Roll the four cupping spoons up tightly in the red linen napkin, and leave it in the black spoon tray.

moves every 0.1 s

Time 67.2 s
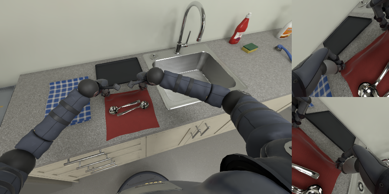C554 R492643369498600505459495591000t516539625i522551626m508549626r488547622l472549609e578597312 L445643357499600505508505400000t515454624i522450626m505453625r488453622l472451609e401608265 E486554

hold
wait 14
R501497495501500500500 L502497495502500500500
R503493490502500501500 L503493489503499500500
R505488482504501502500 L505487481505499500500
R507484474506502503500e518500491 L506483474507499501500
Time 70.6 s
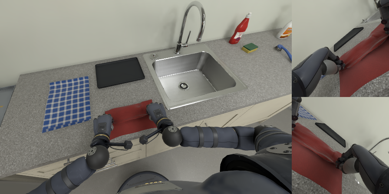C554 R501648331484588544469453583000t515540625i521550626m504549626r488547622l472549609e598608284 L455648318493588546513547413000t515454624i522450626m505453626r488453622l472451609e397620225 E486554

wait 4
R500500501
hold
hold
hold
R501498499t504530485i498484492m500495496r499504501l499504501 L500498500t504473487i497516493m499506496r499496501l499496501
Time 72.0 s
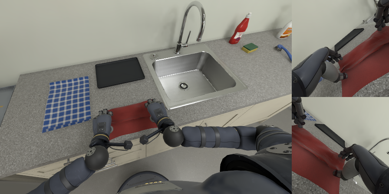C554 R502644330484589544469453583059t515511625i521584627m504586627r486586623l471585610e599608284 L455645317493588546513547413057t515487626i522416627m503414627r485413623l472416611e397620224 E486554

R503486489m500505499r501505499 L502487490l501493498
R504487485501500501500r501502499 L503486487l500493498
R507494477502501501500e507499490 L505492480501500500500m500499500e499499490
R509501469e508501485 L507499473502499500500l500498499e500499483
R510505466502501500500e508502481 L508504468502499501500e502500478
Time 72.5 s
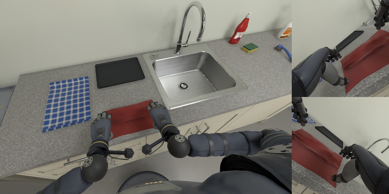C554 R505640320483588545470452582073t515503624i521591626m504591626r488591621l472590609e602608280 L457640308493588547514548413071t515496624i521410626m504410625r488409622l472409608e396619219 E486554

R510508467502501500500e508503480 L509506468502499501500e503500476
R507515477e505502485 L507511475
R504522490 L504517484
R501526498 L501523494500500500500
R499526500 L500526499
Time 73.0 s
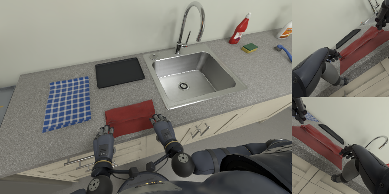C554 R508649310484587547471450582073t515503624i521591626m504591626r488591621l472590609e604609273 L460647297492587549514550415072t515497624i521410626m504410625r488409622l473411609e397619210 E486554

R499522500 L500524500
R500517499500500501500 L501520499
R501510497501500501500 L501514499
R502506494502500501500 L501509498501500500500
R503505489505500501500 L501506494503500500500
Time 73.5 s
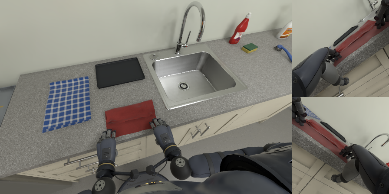C554 R508657310483586548471449581074t515503624i521591626m504592626r488591621l472590609e603611270 L460656297492586550514550415072t515497624i521410626m504410625r488409622l473411609e399620209 E486554

R504505485507500502500i500498500m500497499e501503492 L502505489504500501500
R504506484508500503500i499497500 L503504486506500501500i500502500
R504505485508500503500i499496500 L504505484507500501500i500503500m500502500e501499492
R503502488505500502500m500497500 L504505485507500501500m500503500
R502499493503500501500i500495500m500497500 L503504486506500501500i500504500
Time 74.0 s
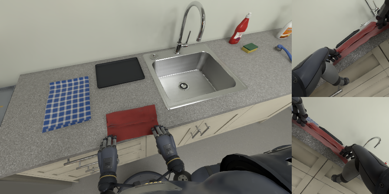C554 R510658302479577560474437573073t515503624i521592625m504591625r488591621l472590609e603612266 L462658291490579560513561422074t515497624i521408625m504408625r488409622l473411609e399619205 E486554

R501496498m500497500 L502501490504500501500
R500494500m500499500 L501498494502500501500m500503500
Ri500501500m500501500 L501496498i500503500
Ri500502500 L500494500i500501500
Li500499500m500499500
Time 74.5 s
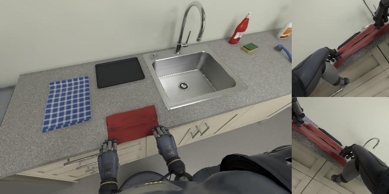C554 R510656302478577561474436572071t515503624i521589625m504589625r488591621l472590609e604612265 L463656288490577563512564424070t515497624i521412625m504411625r488409622l473411609e400619203 E486554

Li500498500
hold
hold
R500499505t500505500i500495500m500496500r500496500l500495501 L498499505t500495500i500505500m500504500r500503500l499502500
R499498511t500506500i500494500m500495500r500495500l500493501 L496498510t500494500i500506500m500505500r500504500l499503500
R497498514t500506500i500494500m500495500r500495500 L496498514i500506500m500505500r500504500l499502500
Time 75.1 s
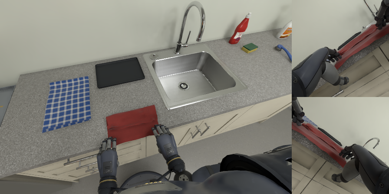C554 R510656304478577560474436572065t515506624i521586625m504587625r488587621l472586609e604611266 L462656290489577563512564424065t515493624i521414625m504413625r488412622l473416610e399619204 E486554

R496498515t500505500i500494500m500495500r500495500l500496500 L496498515t500495500i500505500m500505500r500504500l500499499
R496498514t500505500i500495500m500495500r500495500l500497500 L497497514t500495500i500505500m500505500r500504500l500497498
R497497512t500505500i500495500m500495500r500495500l500497500 L497497512t500495500i500505500m500505500r500505500l499496498
R498497509t500504500i500495500m500495500r500495500l500497500 L498497509t500496500i500505500m500505500r500505500l499492498
R498497506t500504500i500495500m500496500r500495500l500497500 L498498506t500496500i500505500m500505500r500505500
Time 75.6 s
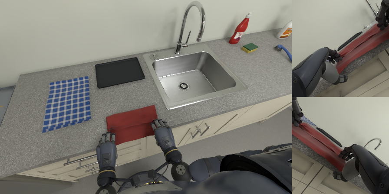C554 R508655311478577561474436572050t515514624i521578625m504579625r488580621l472580610e603611269 L460655297489577563512564424050t515486624i521422625m504420625r488418622l473416611e399619207 E486554

R499498502t500504500i500495500m500496500r500495500l500497500 L499498503t500496500i500505500m500505500r500505500
R500498499t500504500i500495500m500496500r500495500l500496500 L500498500t500496500i500505500m500505500r500505500
R501498498t500504500i500496500m500496500r500495500 L501497497t500496500i500505500m500505500r500505500
R501498497t500504500i500496500m500496500r500495500l500496500 L501498496t500496500i500505500m500505500r500506500
R501498497t500504500i500496500m500496500r500495500l500496500 L501498497t500496500i500505500m500505500r500506500
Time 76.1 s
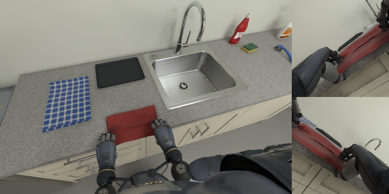C554 R508653311478577561474436572038t515519624i521571625m504573625r488572621l472575610e603611269 L460653296489577563512564424037t515481624i521429625m504428625r488426622l473410609e399619207 E486554

R501498497t500504500i500496500m500496500r500495500l500496500 L501498498t500497500i500505500m500505500r500506500
R500497497t499504500i500496500m500496500r500495500l500496500 L501498497t500497500i500505500m500505500r500506500
R500497497t499504500i500496500m500496500r500495500l500495500 L501497497t500496500i500505500m500505500r500506500
R500498497t500504500i500496500m500496500r500495500l500495500 L500497497i500505500m500505500r500506500
R501498498t500505500i500496500m500496500r500495500l500494500 L500498497t500496500i500505500m500505500r500506500
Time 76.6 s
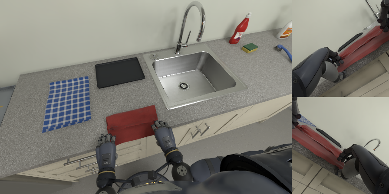C554 R508652309479577561474436572026t515525624i521564625m504567625r488564621l472567610e604611268 L460652295490577563512564424024t515476624i521437625m504436625r488436622l472410609e399619206 E486554

R501498498t500505500i500496500m500496500r500495500l500494500 L501498497t500496500i500505500m500505500r500506500
R501498497t500505500i500496500m500496500r500495500l500494500 L501498498t500496500i500505500m500505500r500506500
R500498497t500505500i500495500m500496500r500495500l500494500 L501498498t500496500i500505500m500505500r500506499
R500498497t500504500i501495500m500496500r500495500l501494500 L500499497t500496500i500505500m500505500r500506499
Rt500505500i501495500m500496500r500495500l501494500 L500499497t500496500i500505500m500505500r500506500
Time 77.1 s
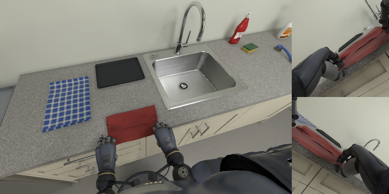C554 R509651308478577561474436572012t515532624i521558625m504561625r488557622l472558610e604611268 L461651294489577563512564424011t515470624i521445626m504444626r488445621l472410609e399619205 E486554

R501499498t500505500i500495500m500496500r500495500l500494500 Lt500496500i500506500m500505500
Rt500505500i500495500m500496500r500495500l500494499 Lt500496500i500506499m500506500r500505500
Rt500505500i500495500m500496500r500495500l500495499 Lt499496500i500506499m500506500r500505500
Rt500505500i500495499m500496500r500495500 Lt499496500m500505500
Rt500505500i500494499m500496500l500498500 Lt500495500
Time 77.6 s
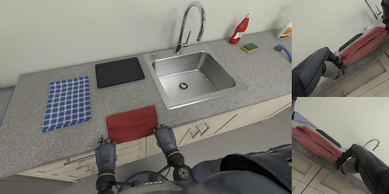C554 R509651307478577561474436572000t515538625i521552626m504554625r488549622l472550609e604611267 L461651293489577563512564424000t515465625i521451625m504451626r488452622l472410609e399619205 E486554

Rt500506500m500496501 L500500499t500494499
Rt500507499m500495500e499500504 Lt500493500e499500503
R499496500t500505499m500495500 L500497500t500496499i500502499m500502499l500499500
R499492501t501510496m500498498 L500493501t502483494i499508497m500505497
R499487505498500499500t502523491i498488495m500495497 L499487504498500499500t504471487i498515493m500508495l500501500
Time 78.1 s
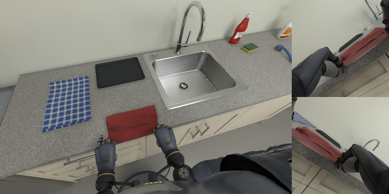C554 R509649307478577560474436572000t515540626i522551626m504550626r488547622l472549609e604610268 L461649293489577563512564424000t514464625i521453625m504453626r488453622l472410609e398619205 E486554

R499483508495500498500t504534484i497481492m501492495 L498483508496500499500t505463481i497518491m501510494
R498482509494500498500t505536481i497480490m501491495 L498482510495500499500
R498485509495500498500 L498484509495500499500m502507496
R498491506t505534482i497479490 L498491505496500500500t505465482
L499497502
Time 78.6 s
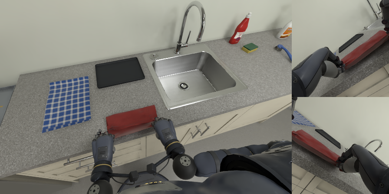C554 R508642311481582554472443577000t515544624i522552626m505550625r488547622l472549609e605609271 L460642297491582557513557419000t514461624i522452625m503455625r488454622l473414610e398619208 E486554

L500499500500500500500
hold
hold
hold
L499501500
R501501501
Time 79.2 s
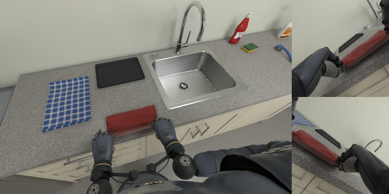C554 R508642311481582554472442577000t516545624i523552626m505550625r488547622l472549609e605609272 L460642297491582557513557419000t514461624i522452625m503455625r488454622l473414610e398619208 E486554

hold
hold
hold
hold
hold
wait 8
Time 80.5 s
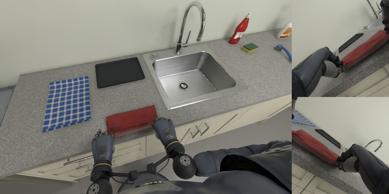C554 R508642311481582554472442577000t516546624i523553627m504550625r488547622l472549609e605609272 L460642297491582557513557419000t514461624i522452625m503455625r488454622l472414610e398619208 E486554

hold
hold
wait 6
R500498502497500499500 L499498503498500500500
R499495506494501498500 L498495506495499499500
R498491512491501497500 L496490512490499498500
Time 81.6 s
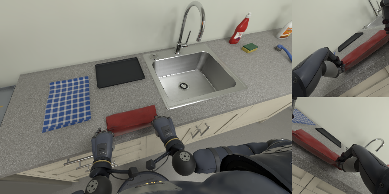C554 R507641313483585550472448580000t516547624i523553627m504551626r488547622l472549609e604609273 L459641299491585552515553416000t514461624i522452625m503455625r488454622l472413610e398619210 E486554

R496489517487500496500 L494488517486500498500e500503526
R495487521484500495500 L493486522483500497500e501503536
R495486524483500494500 L493485525482500497500
R495487525483499494500t504530483e486491535 L493485526482501496500
R494488525482499495500e485489535 L493487525482501496500
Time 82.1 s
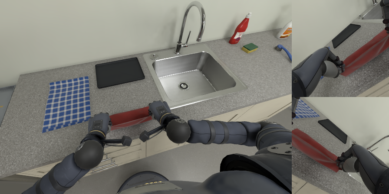C554 R505635323491597523467476591000t515547624i523553627m504551626r488547622l472549609e599606287 L457634310497597524516524404000t514461624i522451625m503455625r488453622l472413610e400621228 E486554

R495491522482500495500 L493491523482500495500
R496495519482500496500 L493495521482500494500
R497500517482500497500 L494501518482500494500
R497504517482500497500 L494505518483500494500
R496510521482500497500 L493511522483500494500
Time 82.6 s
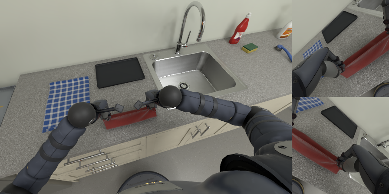C554 R503635331497599490466509594000t515548623i523553627m504551626r488547622l472549609e591602299 L454634319508599492516491402000t514461624i522451625m503455625r488453622l472413610e404620245 E486554

R495515526482501497500 L492515527483500494500
R494518529483501498500 L491519529484499494500
R494519528485501498500 L491520527486499495500
R495518522488501498500 L493520521489499496500
R497517516492501498500 L495518514492499497500
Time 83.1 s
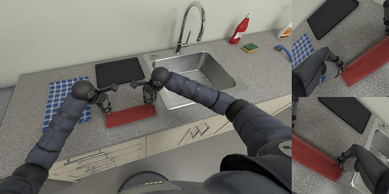C554 R500644343501593463469536588000t515548623i523553627m504552626r488547622l472549609e581602306 L451644331518593467515465408000t514460624i522451625m503455625r488453622l472413610e409617257 E486554

R499516509495501499500 L496516508495499499500
R500514504 L498514504
R501511502499500499500 L499511502499500500500
R501507501 L499507500
R501504501 L498504500
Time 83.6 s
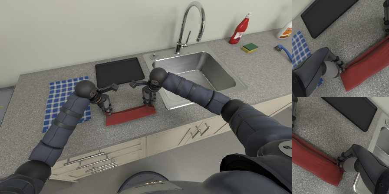C554 R499649345502591459469539587000t515548623i523554627m504552626r488547622l472549609e578603307 L451649333519591464515461409000t514460624i522451625m503455625r488453622l472413610e410617259 E486554

hold
hold
R501501500 L499501500
hold
hold
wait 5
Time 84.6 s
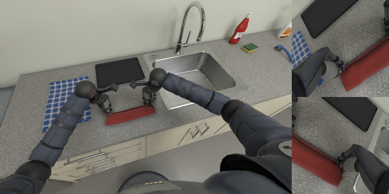C554 R499649345502591459469539587000t515548623i523553627m504551626r488547622l472549609e578603307 L451649333519591464515461409000t514460624i522451625m503455625r488453622l472412610e410618259 E486554

hold
hold
hold
hold
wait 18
R501500501t503523488i496482492m500494496r499504501l499503501 L499500500t505472487i497515493m501504497r499496501
